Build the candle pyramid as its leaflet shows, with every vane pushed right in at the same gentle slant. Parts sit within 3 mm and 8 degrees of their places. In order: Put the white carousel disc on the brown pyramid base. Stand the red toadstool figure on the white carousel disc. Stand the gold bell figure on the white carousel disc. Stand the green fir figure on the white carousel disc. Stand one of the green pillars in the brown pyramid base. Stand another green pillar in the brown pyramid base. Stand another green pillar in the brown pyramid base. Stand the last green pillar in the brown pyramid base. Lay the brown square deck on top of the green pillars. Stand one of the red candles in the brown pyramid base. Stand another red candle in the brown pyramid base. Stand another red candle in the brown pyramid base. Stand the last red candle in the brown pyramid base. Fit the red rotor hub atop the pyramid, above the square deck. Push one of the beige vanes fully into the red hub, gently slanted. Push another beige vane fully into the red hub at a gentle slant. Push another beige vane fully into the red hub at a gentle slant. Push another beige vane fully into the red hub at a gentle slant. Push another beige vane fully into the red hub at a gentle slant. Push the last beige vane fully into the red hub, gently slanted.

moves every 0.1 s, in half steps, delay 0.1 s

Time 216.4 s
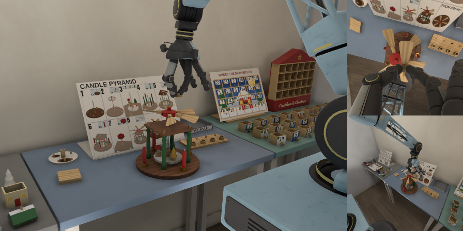C517 R503562525491599493557511581006t500482676i530623659m500512677r470623658e549436439

R452494466494408506500
R452498466493410504500
R453502467495412503500
R456510468494418501500
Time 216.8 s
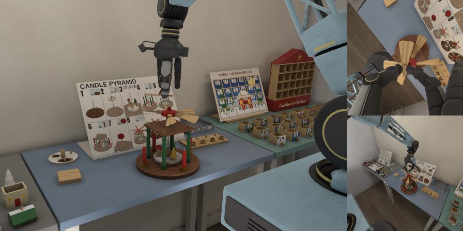C517 R493561517496599484492515599006t500482676i530623659m500512677r470623658e548439442

R461522469496428500500
R472544479496448500500
R484560489497470499500
R494564497498488501500
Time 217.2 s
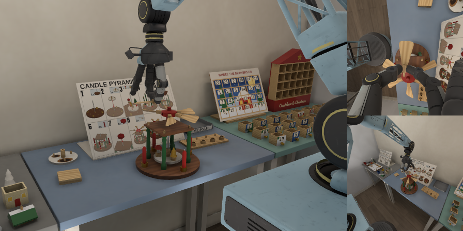C517 R486567512504598481448518583006t500482676i530623659m500512677r470623658e543443447

R497554499
R502530499
R502510499
hold
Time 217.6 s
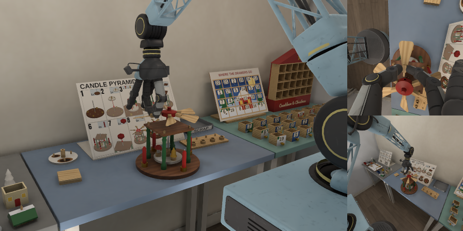C517 R485577512505598481445518582006t500482676i530623659m500512677r470623658e541446450

R500500500502500499500
hold
hold
R500498504494496497500
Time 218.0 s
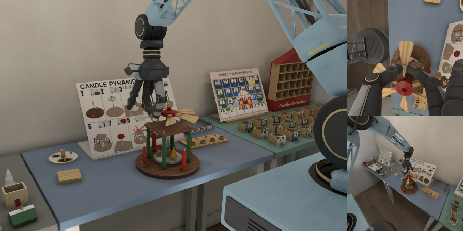C517 R485577512505598482445518582006t500482676i530623659m500512677r470623658e541446449

R501498509490494494500
hold
R501500502
hold
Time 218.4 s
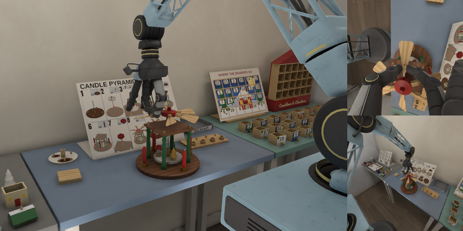C517 R485577513508597477444523579006t500482676i530623659m500512677r470623658e540448452

hold
hold
hold
R505500504499500498500
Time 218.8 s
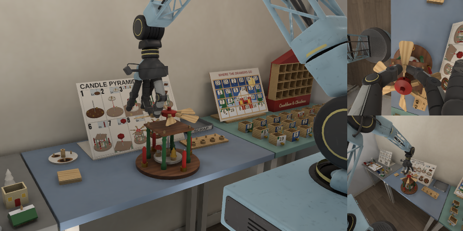C517 R485577513508597478444523580006t500482676i530623659m500512677r470623658e540448452

R511500507497500499500
R513500511
R512500509
hold
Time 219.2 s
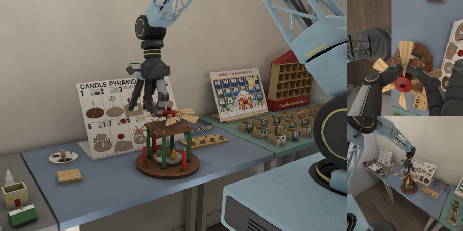C517 R488577515508597476444524579006t500482676i530623659m500512677r470623658e540449453

R503502501
R502500499
hold
hold
R503500501503500501500
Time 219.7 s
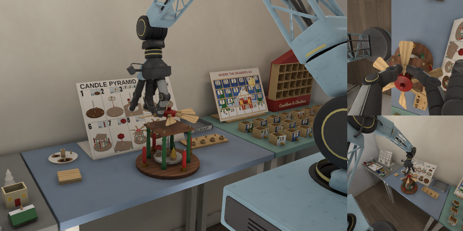C517 R488577515508597476444524579006t500482676i530623659m500512677r470623658e540448453

R505500501506500503500
R505498501507500505500
R506498503507502505500
R506500503507502505500
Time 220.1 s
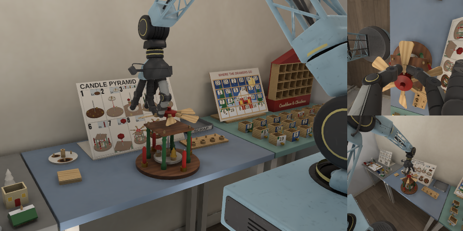C517 R489577515506598480444520580006t500482676i530623659m500512677r470623658e542447452

R507498500507500505500
R507498500506500506500
R505498501506500506500
R504500502504500502500
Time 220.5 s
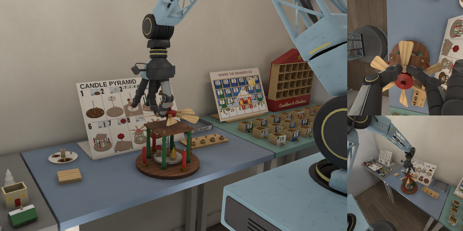C517 R490577516502599485443514581006t500482676i530623659m500512677r470623658e544444449

hold
hold
hold
hold
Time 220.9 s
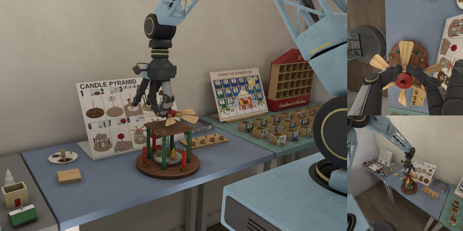C517 R491577516501599486443512582006t500482676i530623659m500512677r470623658e545443449

hold
R502500499
hold
hold
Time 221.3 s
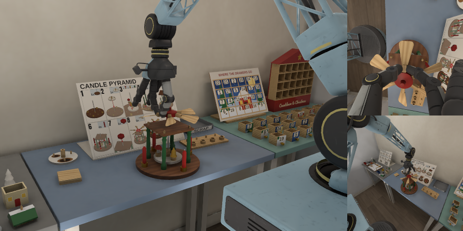C517 R491577516501599486443512582006t500482676i530623659m500512677r470623658e545443449

hold
Rt500505498i500502499m500490496
Rt500501500i500501500m500499500
Rt500499500m500501500
Rt500499500
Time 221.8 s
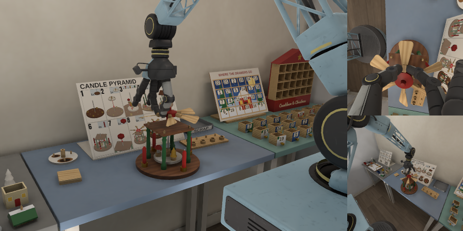C517 R491577516501599486443512581008t500481676i530624658m500512678r470623658e545443449

Ri500499501m500500499
Rt500499500m500501500
Rt500498500m500501500
hold
